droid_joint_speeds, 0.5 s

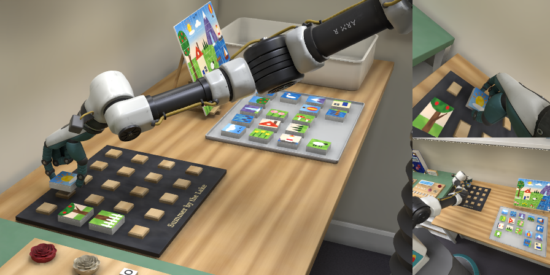R joints 9 54 55 25 -52 56, 345 -759 53, 1 0 -100, 33 -95 0, 29, tips 15 16 124, 15 77 125, 6 45 63, -10 43 56, -22 42 51. Torso joints 399. Base. Camera 1067 186 686, -71 -57 -42, -64 77 3

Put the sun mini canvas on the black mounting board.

[0.07, -0.04, -0.09, -0.05, 0.02, -0.02, 0.85, 0.000, 0.000, 0.000, 0.000, 0.000, 0.000, 0.000, 0.000, 0.000, 0.000, 0.000, 0.000, 0.000, 0.000, 0.000, 0.000, 0.000, 0.000, 0.000]
